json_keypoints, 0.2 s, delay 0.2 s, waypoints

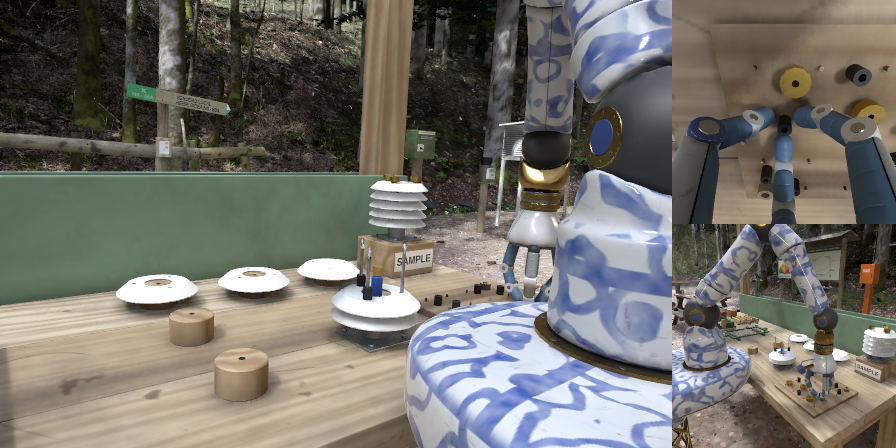R 338 -285 29, 0 0 -100, 50 87 0, 22, tips 0 -19 147, 16 9 146, -17 9 147. Camera -109 438 266, 80 -57 -16, -58 -82 4
{"arm": {"points": [337.2, -285.3, 149.3, 327.3, -303.5, 29.3, 348.1, -267.3, 29.3], "thumb": [0.0, -18.7, 147.0], "index": [16.4, 9.2, 146.1], "middle": [-16.7, 9.3, 146.9]}}

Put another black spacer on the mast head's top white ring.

{"arm": {"points": [337.9, -285.2, 149.1, 330.2, -298.8, 29.1, 345.5, -272.4, 29.0], "thumb": [0.0, -11.9, 146.0], "index": [12.4, 7.2, 146.3], "middle": [-11.2, 6.0, 146.0]}}
